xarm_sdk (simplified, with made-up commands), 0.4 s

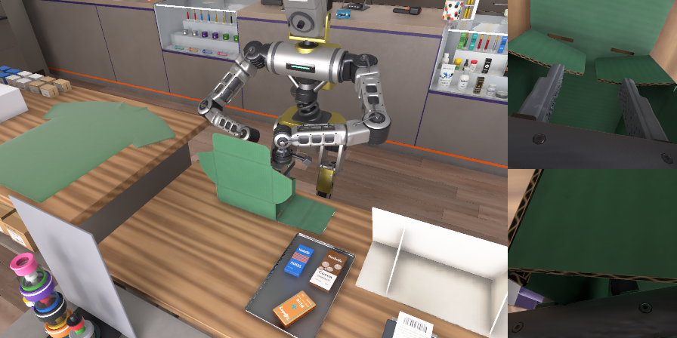R 456 -144 31, 51 -24 -83, 2 96 -26, 26. L 449 84 87, 2 -1 -100, 100 -2 2, 56. Base. Camera 1355 516 892, -70 -42 -58, -48 87 -4
right.set_servo_cartesian([455.8, -144.3, 30.6, -162.4, 30.0, -172.4])
right.set_gripper_position(199)
left.set_servo_cartesian([448.7, 84.5, 86.6, 179.1, 0.6, 88.9])
left.set_gripper_position(433)
base.move(0.0, 0.0, 0.0)

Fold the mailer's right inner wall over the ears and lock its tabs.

right.set_servo_cartesian([456.0, -144.7, 28.3, -162.4, 30.7, -172.1])
right.set_gripper_position(214)
left.set_servo_cartesian([448.4, 87.0, 75.8, 179.6, 0.1, 89.0])
left.set_gripper_position(443)
base.move(0.0, -0.1, 0.0)
